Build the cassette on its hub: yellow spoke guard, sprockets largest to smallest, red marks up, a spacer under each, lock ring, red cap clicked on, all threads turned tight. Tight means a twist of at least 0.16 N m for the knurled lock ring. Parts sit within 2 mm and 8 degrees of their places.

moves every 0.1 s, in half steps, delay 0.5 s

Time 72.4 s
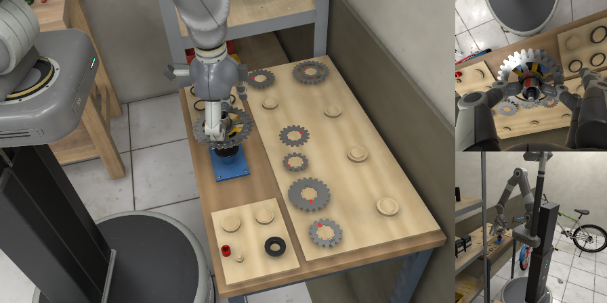C546 R480659422500600500517500599033t500471658i530599674m500527660r470598674e433504412

Rt500497500m500503500
Rt500495500m500505500
Rt500494500i500508496m500506500r500508496
Ri500516491m500504500r500516490
Ri500516490r500516490
Ri500514490r500516489
Rt500499500i500511491r500513491
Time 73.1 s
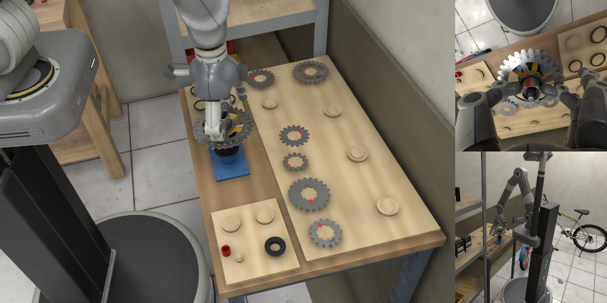C546 R480659422500600500517500599035t500470658i530598675m500528660r470598675e433504412

Ri500510492r500510492
Rr500506495
R500492500
R500480500i500501499
R512466503500496500500
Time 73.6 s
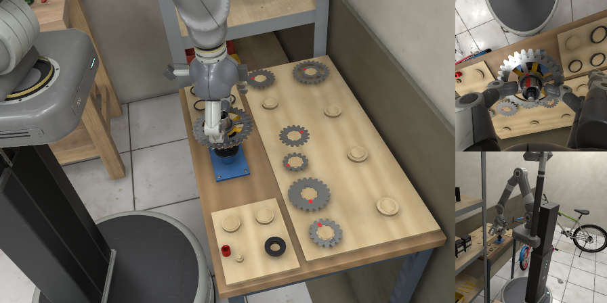C546 R480659422500600500517500599046t500464658i530614665m500534660r470614665e433504412

R531454509500488500500
R558472524500480500500e511504511
R582510545500472500500e561530515
R592546560500468502500
R587566564500470500500
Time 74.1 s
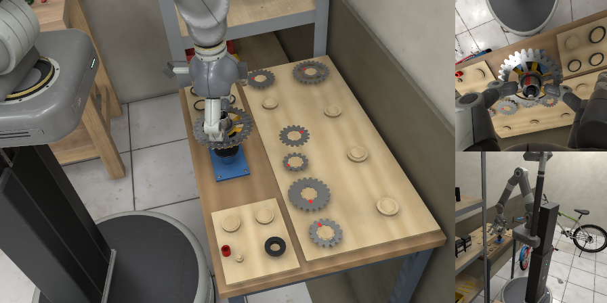C546 R480657422500600500517500599046t500464658i530624657m500534660r470624657e431503412

R579574567500474498500
R575576569500474498500
R576572573500476498500
R576566581500478496500
R571552590500482496500
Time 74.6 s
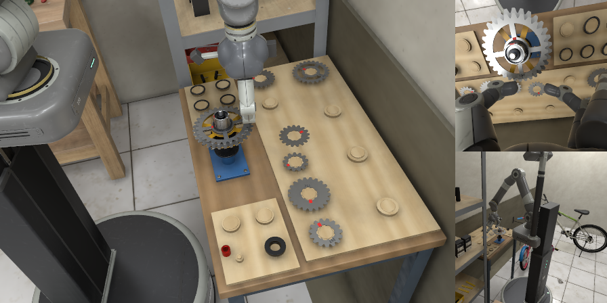C546 R497656432499600500496500600046t500464658i530624657m500534660r470624657e440508415

R565536602500488498500
R558518609502492498500
R548500614502498496500
R538486611500504496500
R531480602500504498500
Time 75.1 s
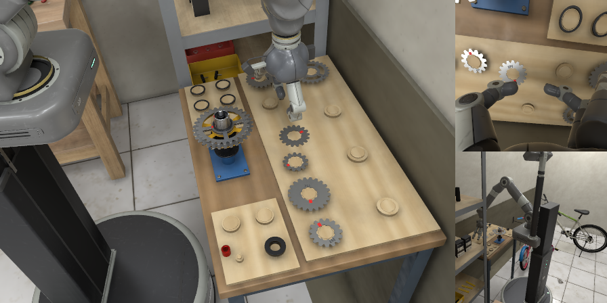C546 R519676451499600500472500596046t500464658i530624657m500534660r470624657e464529424

R527486585500504498500
R521496567500504498500
R513504544
R506512521502502500500
R501512506r500502498
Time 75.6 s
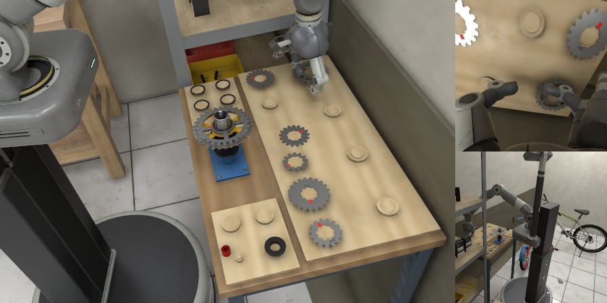C546 R534679481500600500467500595046t500464658i530624657m500534660r470624657e472545440

hold
hold
hold
hold
hold
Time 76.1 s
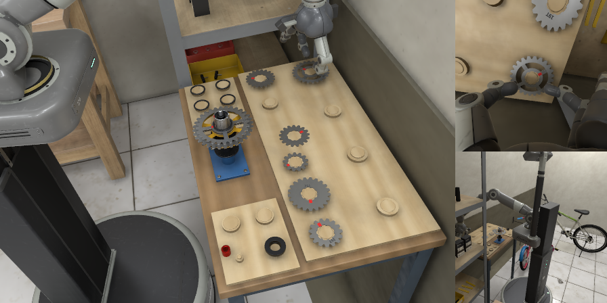C546 R539679497499600500470500596046t500464658i530625657m500534660r470623658e472554450

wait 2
R500510500
R498520500500498500500
R498526500
R500526500
R500520498
R500512500
